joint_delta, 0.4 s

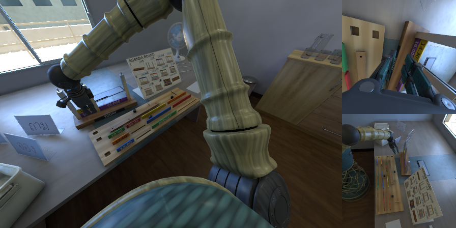R joints 136 16 48 109 -76 -51 -12, 741 30 145, 39 1 -92, 92 3 39, 26. Torso joints 442. Camera 116 -49 545, 58 -43 -69, -59 -81 0

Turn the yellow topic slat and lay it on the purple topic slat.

R506600476554535470404502
